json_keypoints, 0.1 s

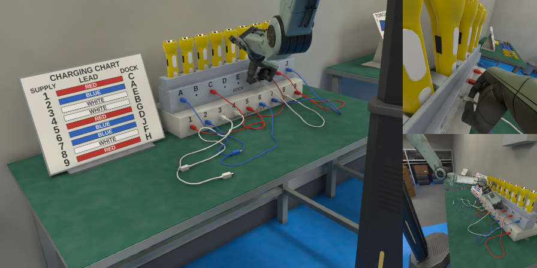R 591 -472 117, 39 -8 -92, -20 -98 0, 1, tips 23 41 128, 25 68 131, 8 55 75, -14 52 67. Base. Camera -315 828 599, 63 -67 -40, -75 -66 -7
{"arm": {"points": [544.1, -462.4, 226.3, 593.5, -461.8, 116.5, 589.3, -482.4, 116.5], "thumb": [22.9, 40.9, 128.5], "index": [25.0, 67.5, 130.8], "middle": [8.1, 54.6, 75.1], "ring": [-13.6, 52.3, 67.0]}, "base": [0.0, 0.0, 0.000]}

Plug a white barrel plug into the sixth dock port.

{"arm": {"points": [549.7, -460.2, 226.7, 597.7, -462.2, 116.3, 592.7, -481.5, 116.3], "thumb": [26.0, 60.3, 118.3], "index": [28.5, 48.5, 117.7], "middle": [8.2, 54.6, 74.5], "ring": [-13.5, 52.3, 67.1]}}
